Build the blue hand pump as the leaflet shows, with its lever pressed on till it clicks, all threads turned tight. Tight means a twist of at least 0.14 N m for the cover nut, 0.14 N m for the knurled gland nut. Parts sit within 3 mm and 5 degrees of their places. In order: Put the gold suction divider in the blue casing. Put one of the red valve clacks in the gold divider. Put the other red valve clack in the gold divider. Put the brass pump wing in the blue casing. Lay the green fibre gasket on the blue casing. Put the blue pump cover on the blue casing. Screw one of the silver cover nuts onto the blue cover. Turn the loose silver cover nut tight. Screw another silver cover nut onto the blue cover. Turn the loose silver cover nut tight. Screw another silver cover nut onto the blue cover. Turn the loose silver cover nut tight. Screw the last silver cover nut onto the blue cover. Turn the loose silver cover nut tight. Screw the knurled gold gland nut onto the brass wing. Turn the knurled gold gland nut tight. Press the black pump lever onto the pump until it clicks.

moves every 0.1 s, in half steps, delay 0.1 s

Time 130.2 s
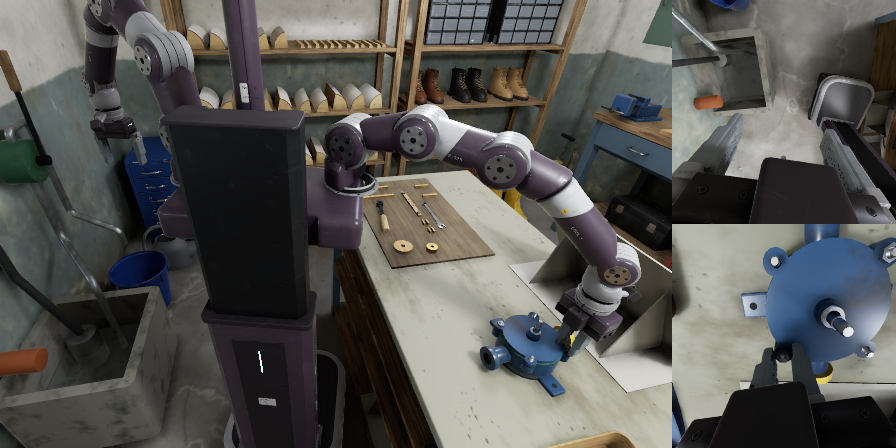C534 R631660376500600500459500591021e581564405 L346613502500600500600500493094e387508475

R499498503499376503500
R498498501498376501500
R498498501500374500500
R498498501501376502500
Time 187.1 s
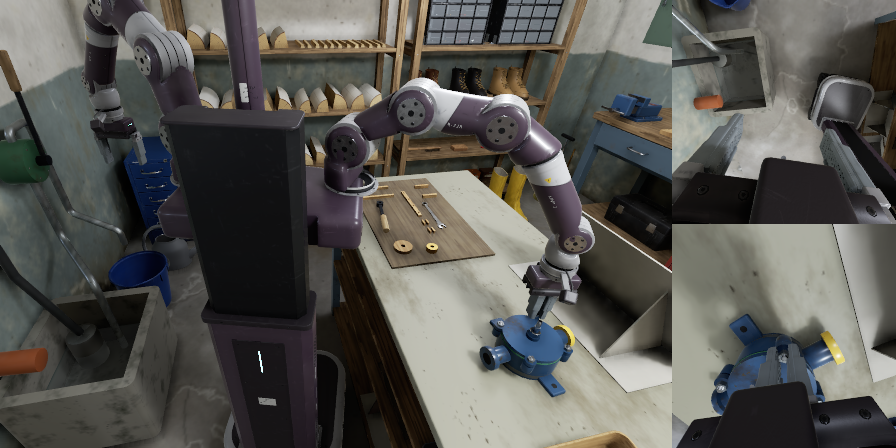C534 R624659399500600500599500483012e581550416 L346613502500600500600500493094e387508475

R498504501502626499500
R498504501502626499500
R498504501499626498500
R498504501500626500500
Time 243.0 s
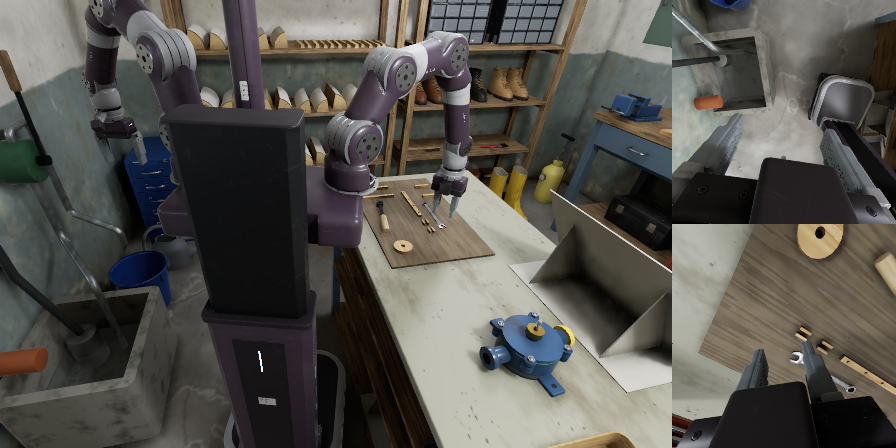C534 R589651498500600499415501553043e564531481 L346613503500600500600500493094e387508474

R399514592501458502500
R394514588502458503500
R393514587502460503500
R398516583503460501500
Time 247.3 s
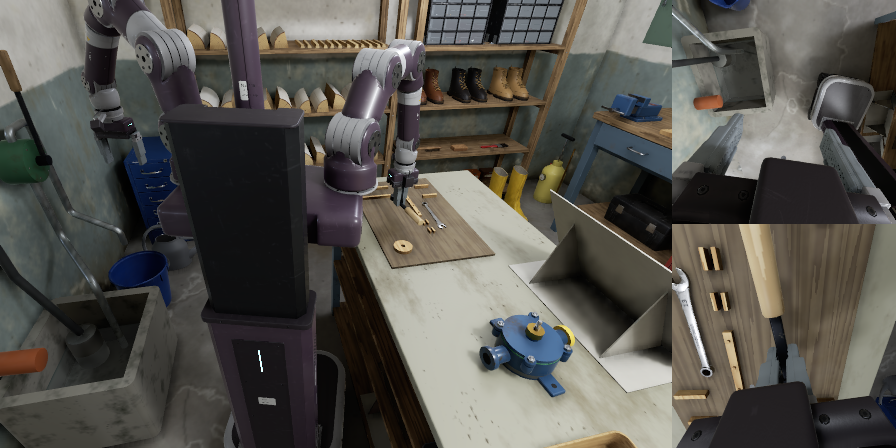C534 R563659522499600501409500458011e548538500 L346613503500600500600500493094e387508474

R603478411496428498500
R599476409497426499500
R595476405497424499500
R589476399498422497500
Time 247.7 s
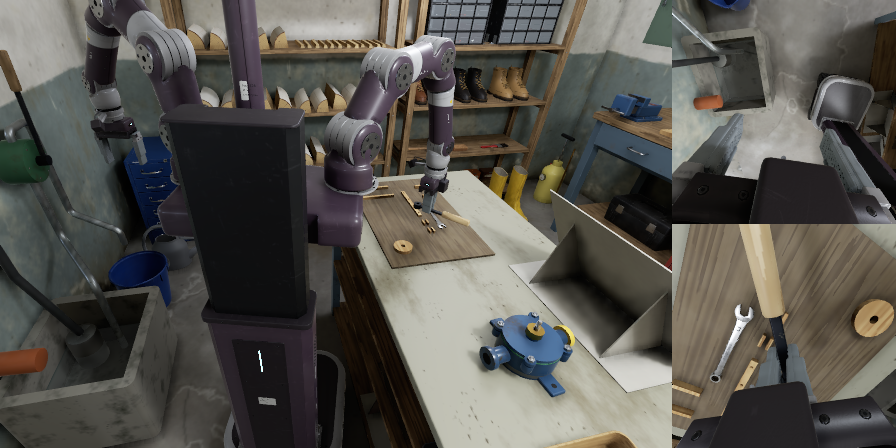C534 R584655504499600501443500418011e561534487 L346613503500600500600500493094e387509474

R583474393496420498500
R570474387496420498500
R562474382497420499500
R550474377497420499500
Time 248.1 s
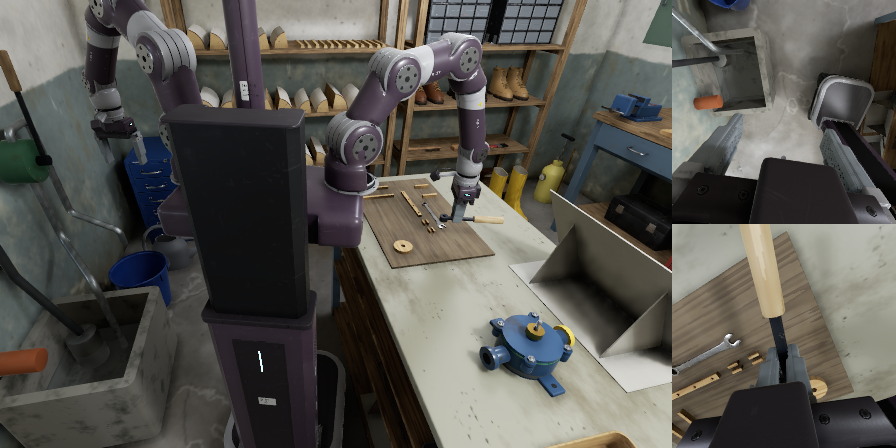C534 R600650482500600501498501400011e570531471 L346613503500600500600500493094e387509474

R541474373496420498500
R528476370496422498500
R518476366497422499500
R514476366497422499500
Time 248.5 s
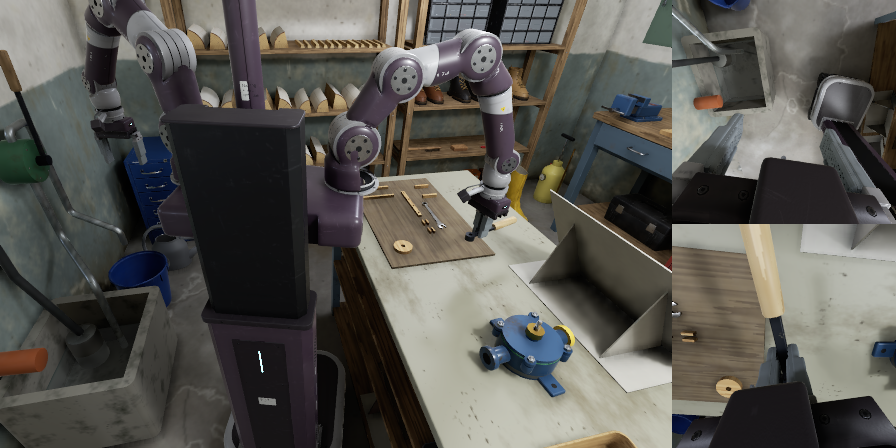C534 R608645457500600501552501415011e574527453 L346613503500600500600500493094e387509474

R511476366497424499500
R510476368496424498500
R509476367497424499500
R509476367496424500500
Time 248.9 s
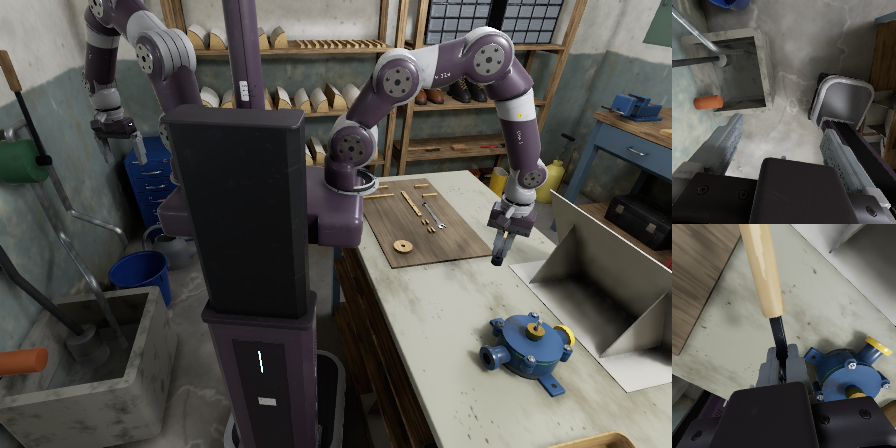C534 R610640430500600501590500456011e573525436 L346613502500600500600500493094e387509474

R510476368497424499500
R508478377497428499500
R509484385497434499500
R506506413497450499500
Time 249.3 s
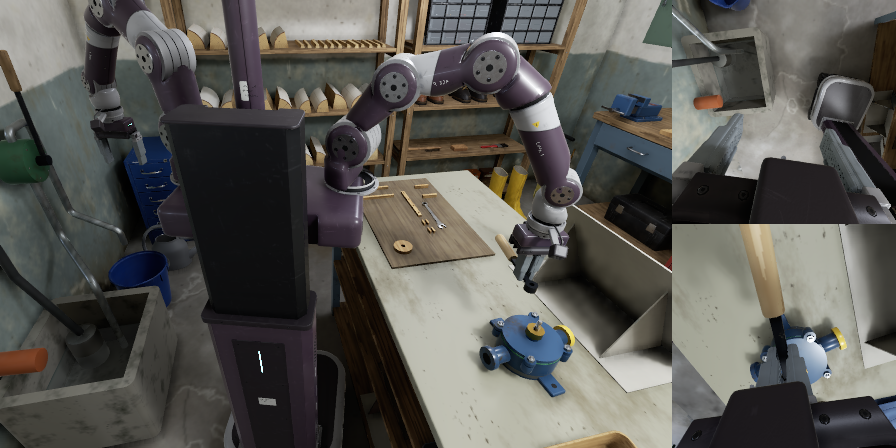C534 R612636404500600501600500508011e571526422 L346613502500600500600500493094e387509474

R503528442499466498500
R502540471499482498500
R502542487
R501528497
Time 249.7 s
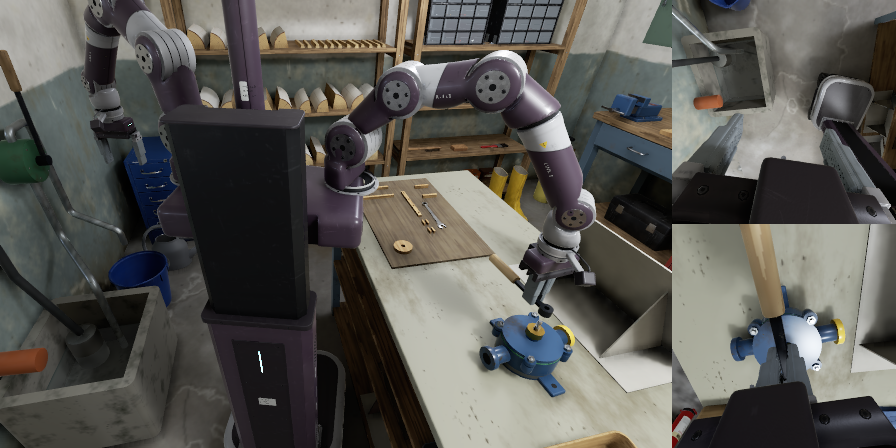C534 R613642393500600501596500529011e572531414 L346613502500600500600500493094e387509474

hold
hold
hold
hold
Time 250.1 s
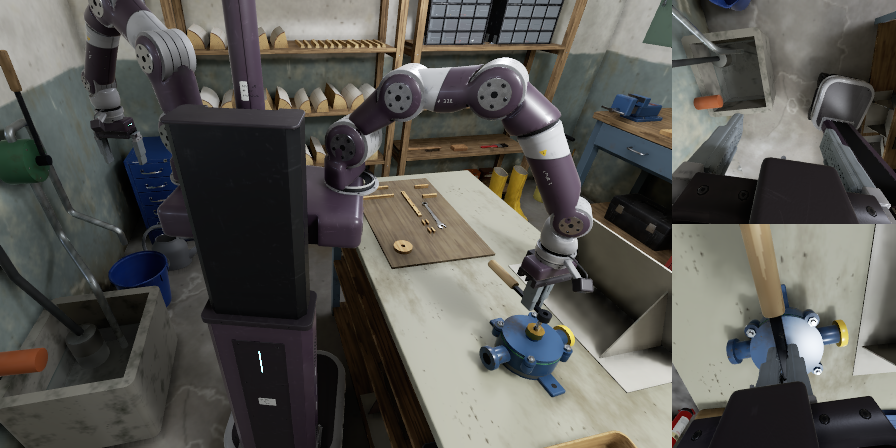C534 R614644392501600500596499529011e573534413 L346613502500600500600500493094e387509474

hold
R498498504
hold
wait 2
R498504504
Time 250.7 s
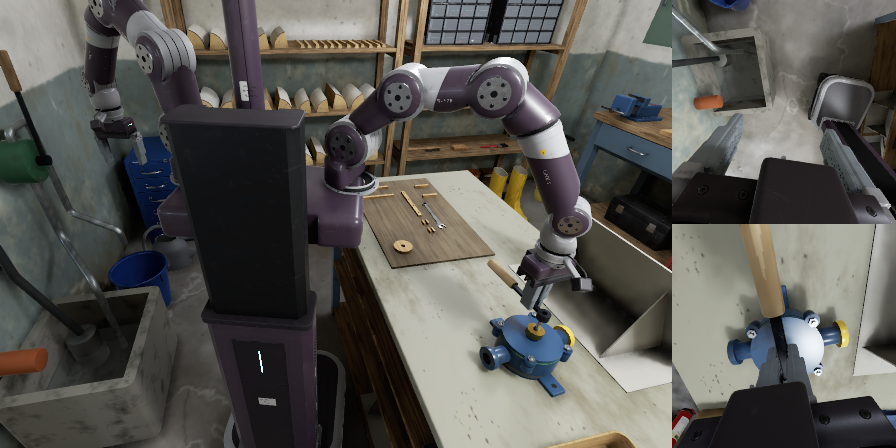C534 R613644393500600500596499529011e573534413 L346613502500600500600500493094e387509474

R498510504501498502500
R498516504
R498518501500500500500
R498520501
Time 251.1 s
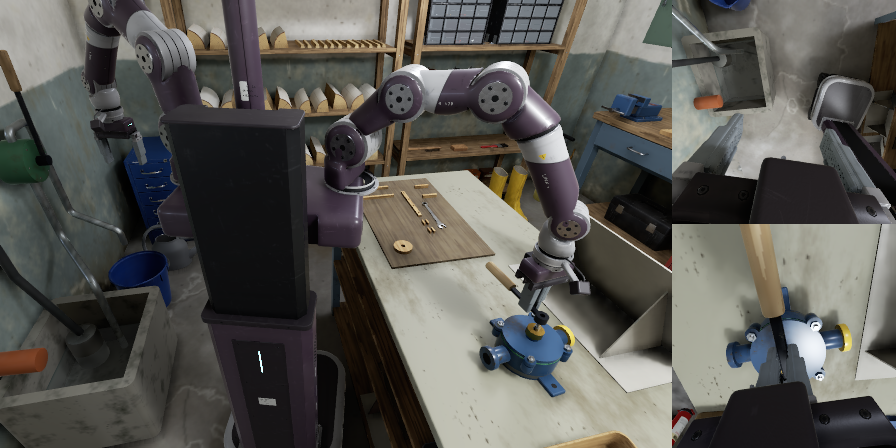C534 R613646393500600501595500530011e574536413 L346613502500600500600500493094e387509474

R498520501
R499514503
hold
hold
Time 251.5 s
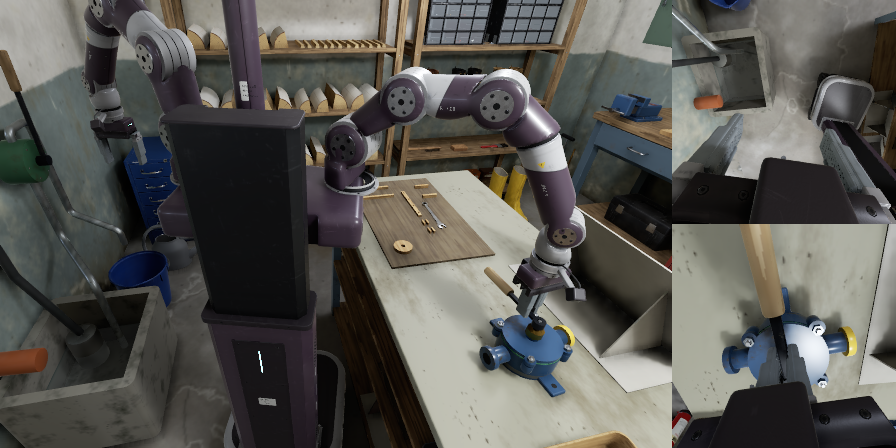C534 R613651393500600500596500529011e575539412 L346613502500600500600500493094e387509474

hold
R498504501
R498512501
R498520501
R498526501
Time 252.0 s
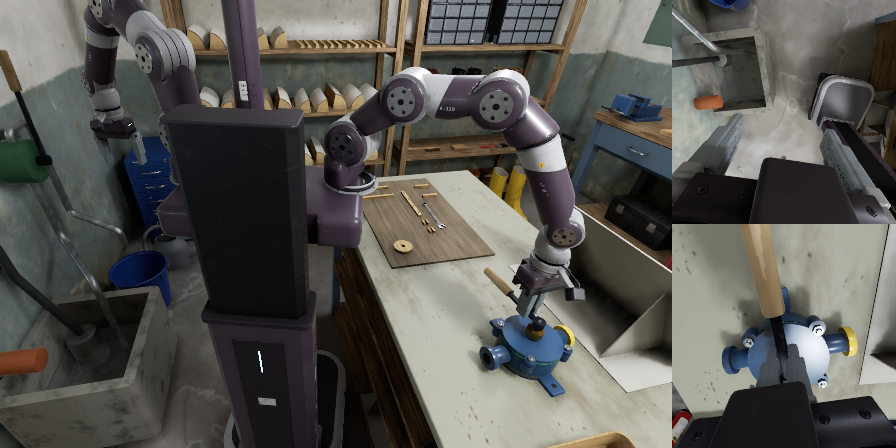C534 R613651393500600500596500529011e575539412 L346613503500600500600500493094e387508474

R498526501
hold
R499526503
hold
R497524502
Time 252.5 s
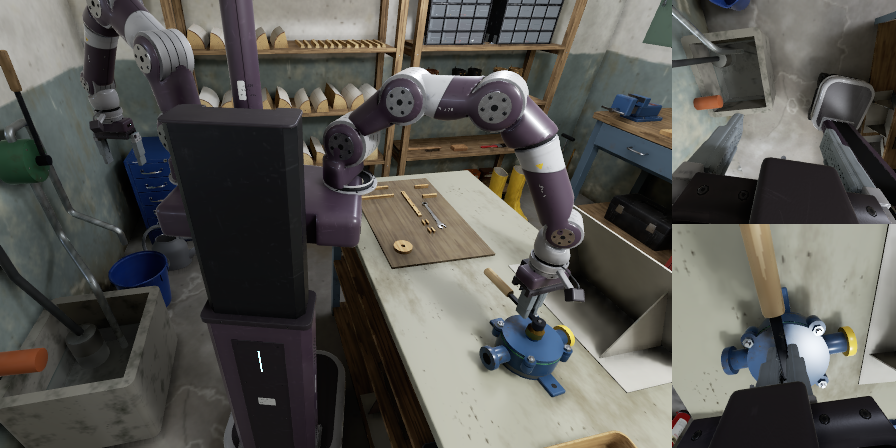C534 R613651393501600500596499529011e575540412 L345613503501600500600499493094e387509474

R497516502
R497506502
R499494503
R498486501
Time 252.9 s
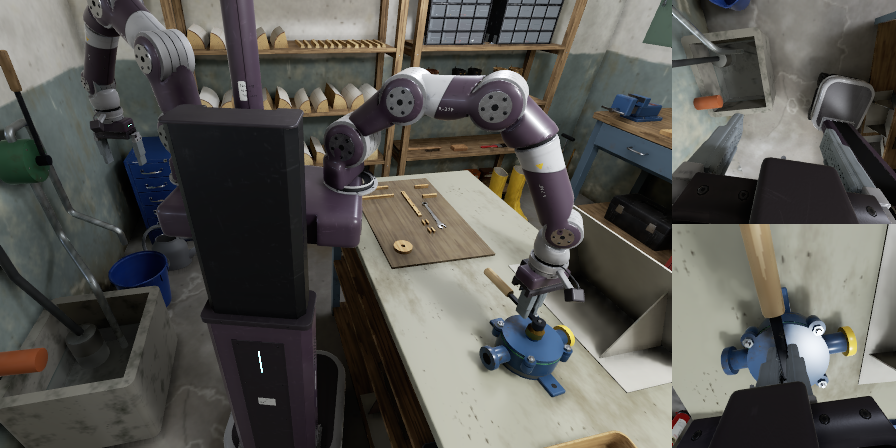C534 R613651393501600500596499529011e575539412 L346613502500600500600500493094e387509474

R498484501
hold
hold
hold
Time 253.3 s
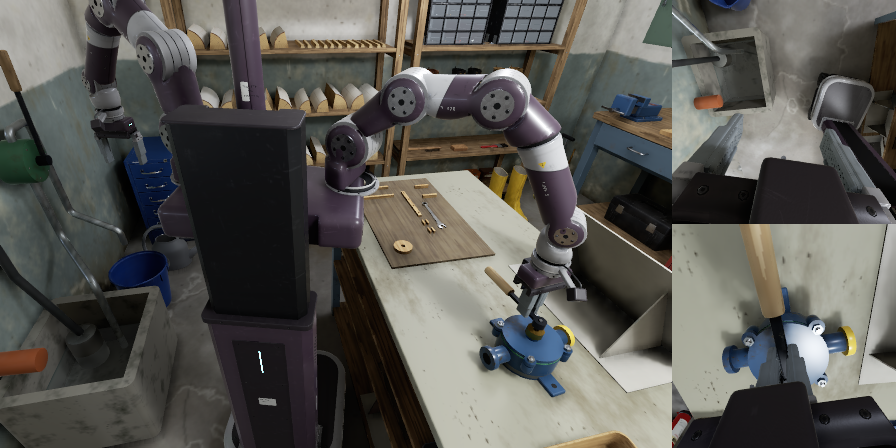C534 R613650393500600501596500530011e575538412 L346613502500600500600500493094e387509474

R499498503
R499504503
R497504502
hold
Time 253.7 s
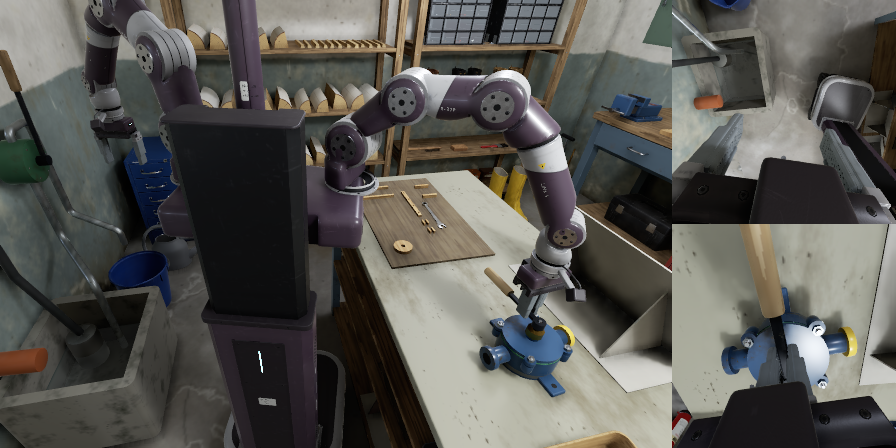C534 R613651393500600500596500529011e575539412 L346613502500600500600500493094e387508474

hold
hold
R498498501500500500513
hold
hold
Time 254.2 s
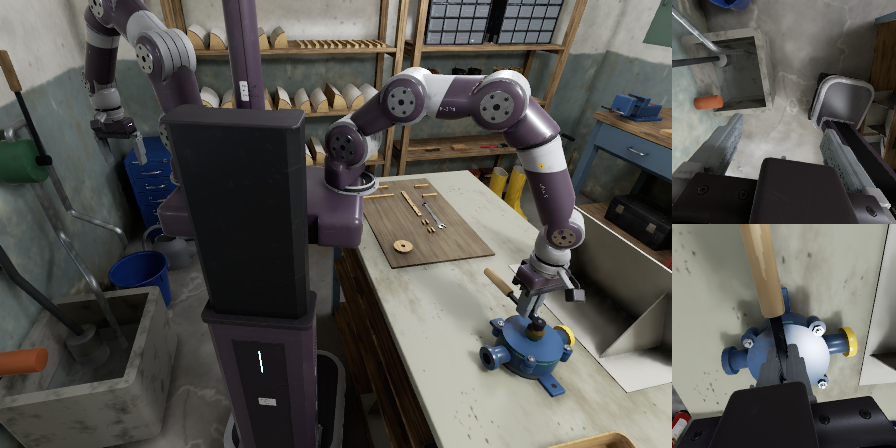C534 R613651393500600500596500530014e575539412 L346613502500600500600500493094e387508474

hold
R499500503
hold
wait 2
R498474501
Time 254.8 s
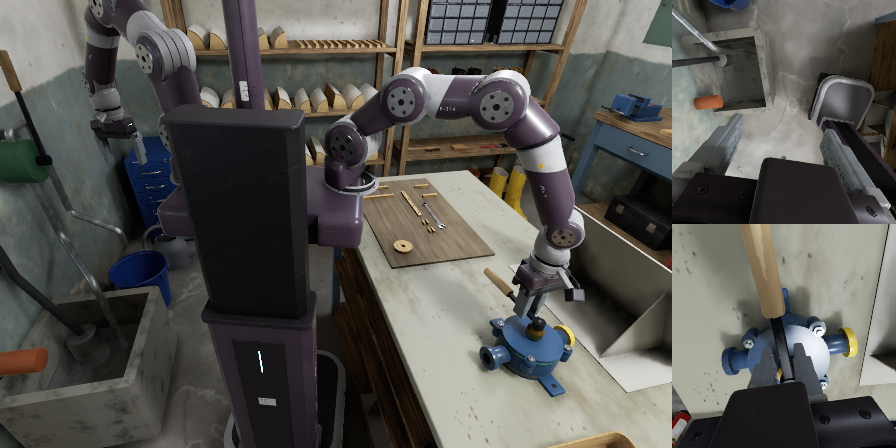C534 R613651393500600500596500530024e575539412 L346613502500600500600500493094e387508474

R498448501
R497428502
R488420507
R471420515
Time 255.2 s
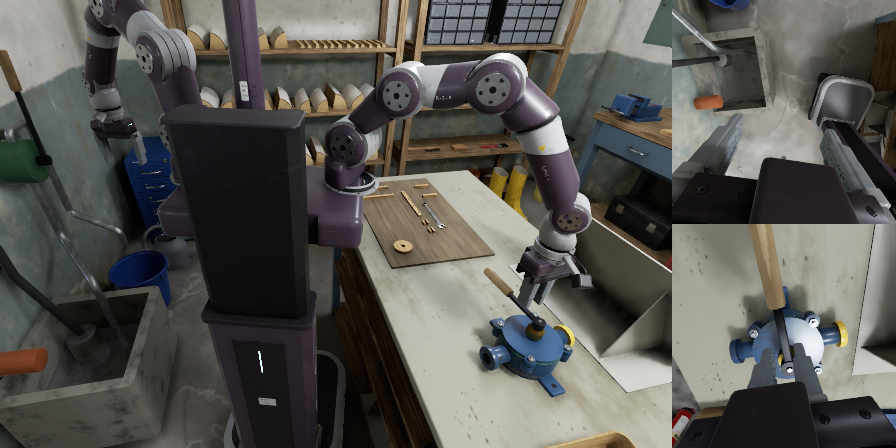C534 R613640393501600500596499530024e572532414 L346613502500600500600500493094e387508474

R453430526
R433444535
R424458540
R431470536
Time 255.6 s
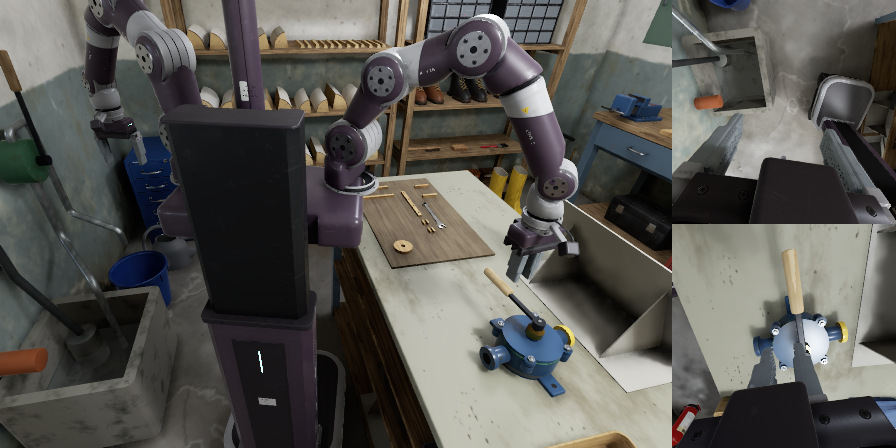C534 R602627399501600500596499530024e563519419 L346613502500600500600500493094e387508474

R449480528
R472490516
hold
R498500501
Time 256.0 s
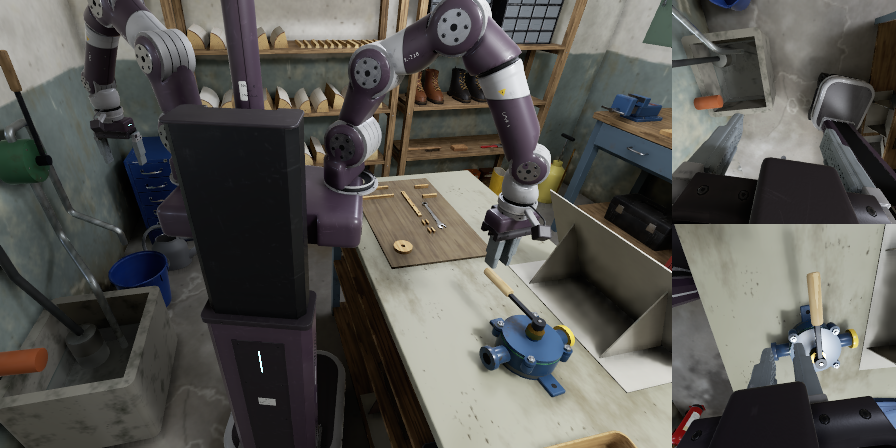C534 R593624403501600500596499530024e555511423 L346613503500600500600500493094e387508474

hold
hold
hold
hold
